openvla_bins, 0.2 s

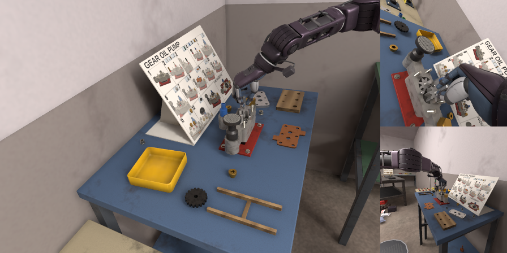R 163 -74 765, 8 74 66, -99 10 1, 1, tips 13 30 104, 20 45 106, 5 44 105, -9 36 47, -19 36 43. Base. Camera 518, -10 -82 -57

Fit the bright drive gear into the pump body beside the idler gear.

128 131 129 130 128 126 0 127 129 128 128 128 128 128 128 128 128 128 128 128 128 128 128 128 128
